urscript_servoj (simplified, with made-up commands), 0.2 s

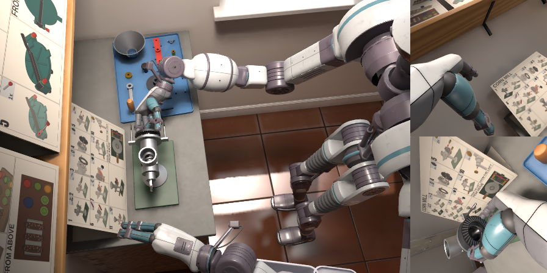R joints 27 16 -2 93 72 -75 73, 712 -106 1030, -1 100 1, 70 2 -71, 54, tips 20 10 153, 21 111 155, 9 56 79. L joints 46 72 -40 120 32 -29 47, 696 301 1216, 60 -22 -77, -72 26 -64, 119, tips 21 14 152, 30 -130 154, 6 -130 154. Torso joints 568. Base. Camera 571 515 2225, -4 -44 -90, -100 8 0
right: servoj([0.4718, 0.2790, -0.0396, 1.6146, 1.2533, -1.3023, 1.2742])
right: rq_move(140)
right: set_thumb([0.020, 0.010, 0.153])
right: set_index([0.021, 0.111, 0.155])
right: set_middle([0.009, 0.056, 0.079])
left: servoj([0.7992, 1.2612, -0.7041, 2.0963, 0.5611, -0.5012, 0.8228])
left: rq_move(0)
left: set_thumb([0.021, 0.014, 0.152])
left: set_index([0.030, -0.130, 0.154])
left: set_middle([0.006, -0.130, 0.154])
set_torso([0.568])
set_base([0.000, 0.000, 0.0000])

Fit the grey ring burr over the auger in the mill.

right: servoj([0.4696, 0.2736, -0.0449, 1.6209, 1.2466, -1.2979, 1.2817])
right: rq_move(172)
right: set_thumb([0.022, 0.028, 0.152])
right: set_index([0.022, 0.092, 0.155])
left: set_thumb([0.021, 0.013, 0.152])
set_base([0.000, 0.000, 0.0001])
